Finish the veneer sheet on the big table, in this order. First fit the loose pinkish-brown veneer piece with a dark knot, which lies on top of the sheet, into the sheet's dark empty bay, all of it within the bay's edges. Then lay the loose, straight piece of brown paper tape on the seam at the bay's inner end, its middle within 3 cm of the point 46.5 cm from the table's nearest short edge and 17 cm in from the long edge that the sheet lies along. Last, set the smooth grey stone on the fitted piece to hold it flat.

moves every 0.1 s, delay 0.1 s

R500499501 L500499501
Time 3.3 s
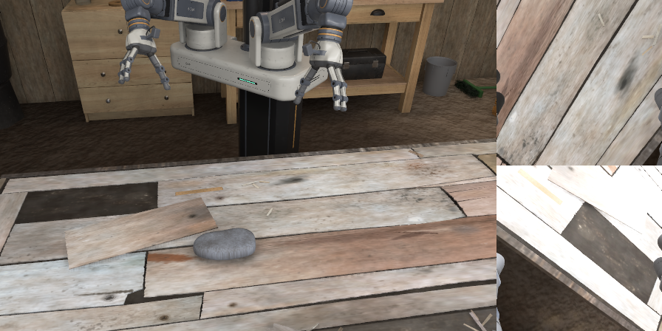C533 R430618542515575436436458435126t500425646i512574647m488574647e430580603 L546617504485590460441524577126t500575645i512426647m488426647e549572552

R500501501 L500501501
R500506501e500508500 L500506501e500507500
R500514501e500515500 L500513501e500515500
R500520500e500521500 L500520501e500521500
R500525500e500525500 L500525500e500525500
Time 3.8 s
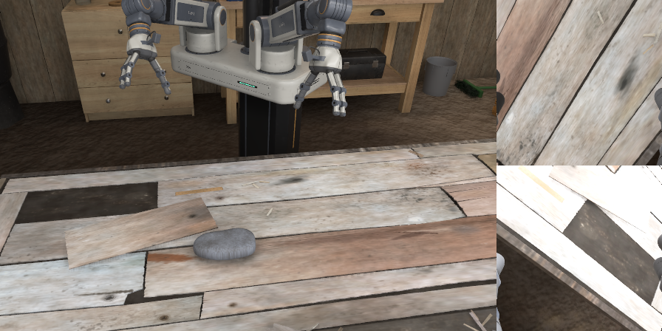C533 R430623542515575436436458435126t500425646i512574647m488574647e430584603 L546622504485590460441524577126t500575645i512426647m488426647e549575552

R500525501e500525500 L500525500e500525500
R500521501e500522501 L500521501e500522500
R499519501e500520500 L500519501e500520500
R500519501e500520500 L500518501e500520500
R500519501e500521500 L500519501e500520500
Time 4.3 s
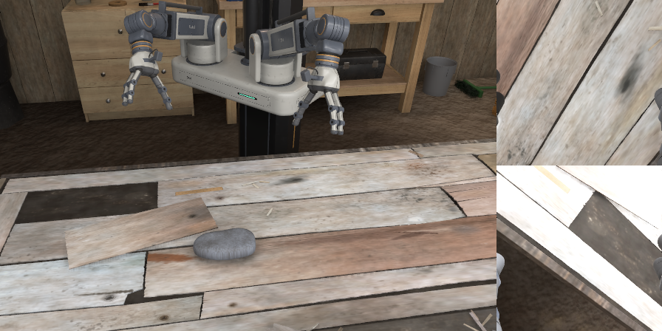C533 R430636542515575436436458435126t500425646i512574647m488574647e430596603 L546635504485590460441524577126t500575645i512426647m488426647e549588552

R500519501e500521500 L500519501e500521500
R500520501e500521500 L500520501e500522500
R500520501e500521500 L499520501e499521501
R500516500e500518500 L499516501e500518500
R500509500 L500508501
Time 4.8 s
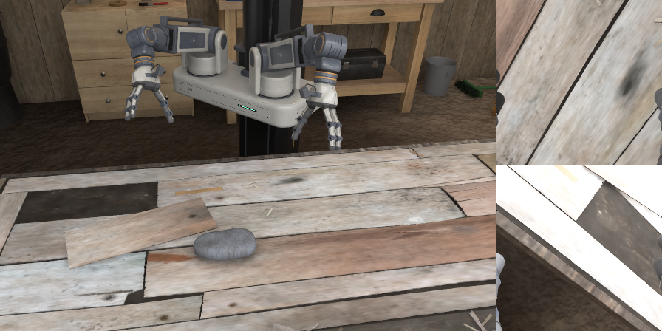C533 R430647542515575436436458435126t500425646i512574647m488574647e430608603 L546646504485590460441524577126t500575645i512426647m488426647e549599552

hold
L500499500
hold
hold
hold
R487499504500503500500 L491501497498496501500
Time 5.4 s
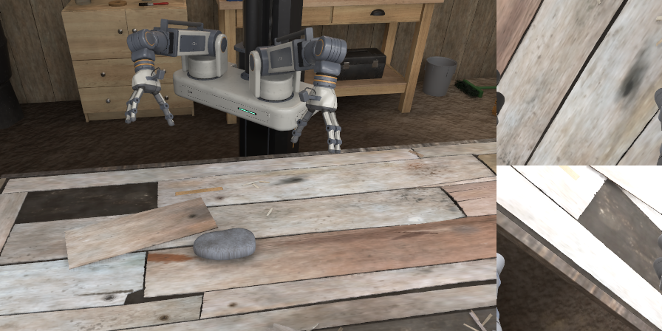C533 R430648541515575436436458435126t500425646i512574647m488574647e430610603 L546647504485590460441524577126t500575645i512426647m488426647e549602551

R474499508500505500500 L481502493497491502500
R464499512500507500500 L472504487495487502500
R460499513500509500500 L468505481494484502500
R458499514500510500500 L465505479494483503500
R458499515500510500500 L463505479493482504500
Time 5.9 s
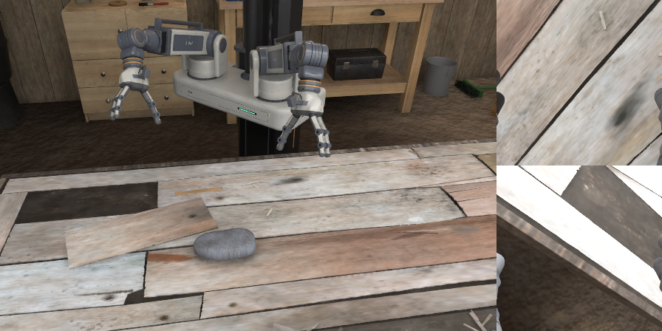C533 R414648546508575435429458443126t500425646i512574647m488574647e420610608 L534650497491587451425527561126t500575645i512426647m488426647e535606551

R459499517500509500500 L462506482493482504500
R460500519500509501500 L461506485493482503500
R460500520500510501500 L462505490493482503500
R461499521500510500500 L463505493493482504500
R462499523500509500500 L464506492493482504500
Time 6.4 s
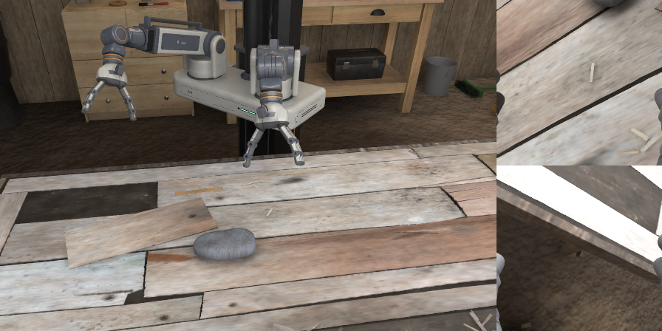C533 R394648555497575434421458455126t500425646i512574647m488574647e410610614 L516653489503580441410528533126t500575645i512426647m488426647e517611549

R463499524500509500500 L463506488494482503500
R465499525500509501500 L463506485494482503500
R467499524500509501500 L463506485493482504500
R474499519500507500500 L463506485493482504500
R482499513500505500500 L463505484494482504500
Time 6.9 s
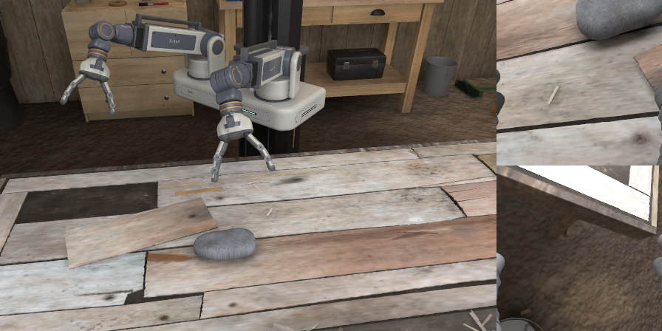C533 R374648567486575435415457469126t500425646i512574647m488574647e400610623 L496656482520574435403524498126t500575645i512426647m488426647e494616545

R491499507 L463506484494482504500
L464506484493482504500
L464506484493482503500
L464506484494482503500
L466505485494484503500
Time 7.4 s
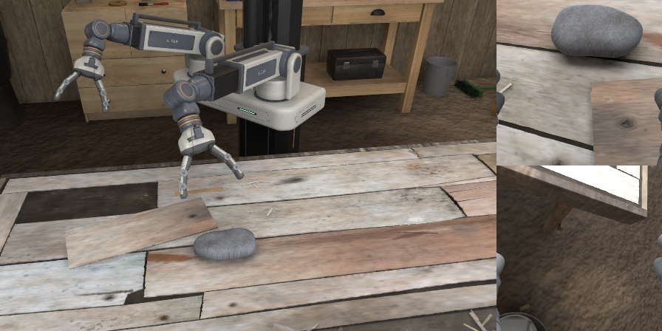C533 R369648571484575436414458473126t500425646i512574647m488574647e398610626 L477660474537568436408516463126t500575645i512426647m488426647e468621534

L470504487495486503500
L477503490496489503500
L484501493497492502500
L492500497498496501500
hold
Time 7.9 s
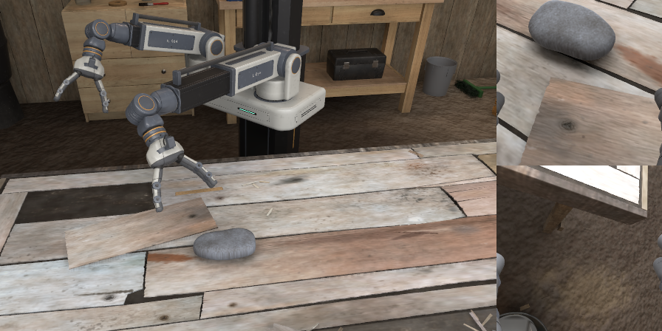C533 R369648571484575436414458473126t500425646i512574647m488574647e398610626 L462662467549564441420508441126t500575645i512426647m488426647e447625523

L501499501500500500500
hold
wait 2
R501498501 L502498500
L502497501
R501498501500501500500
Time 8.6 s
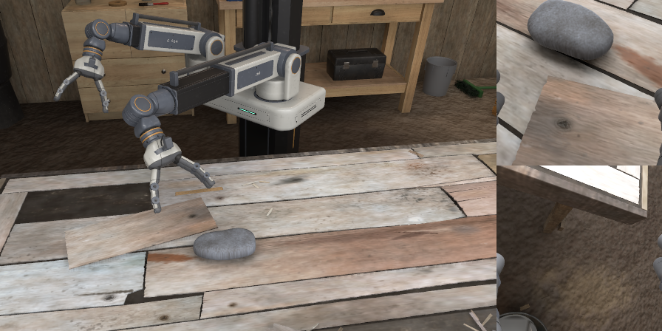C533 R369648571484575436414458473126t500425646i512574647m488574647e398610626 L462662467550564441420508441126t500575645i512426647m488426647e447625523

hold
R501498501500500500500
hold
R500499501 L503504498
L507512492
L511521487
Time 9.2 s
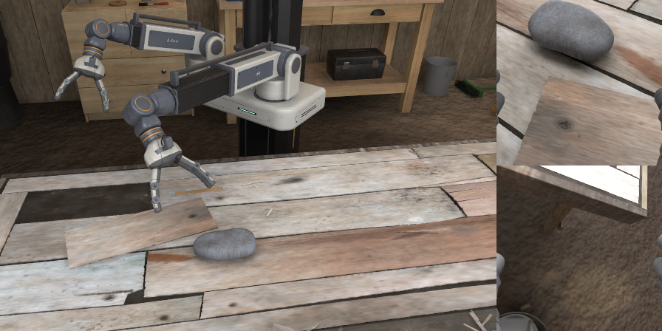C533 R369648571483575436414458473126t500425646i512574647m488574647e398610626 L462663467550564441420508441126t500575645i512426647m488426647e448625522

L514527484
L514529485
L511527488
L506523493
L503517497
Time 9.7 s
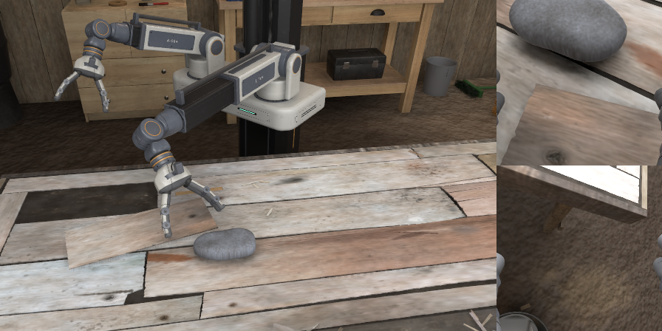C533 R369648571483575436414458473126t500425646i512574647m488574647e398610626 L468677459550564442420508440126t500575645i512426647m488426647e453637516

L502511500
hold
hold
hold
L498500502
L494499502500500501500
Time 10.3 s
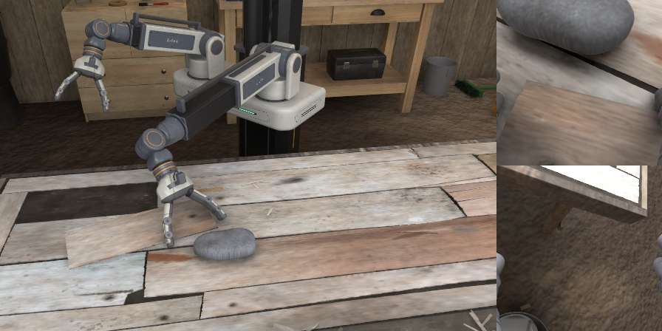C533 R369648571483575436414458473126t500425646i512574647m488574647e398610626 L469682458550564441420508440126t500575645i512426647m488426646e453641515

L489498502500501501500
L484499500500503501500
L480499497500505500500
L478499494500506500500m500502501
L476499493500507500500
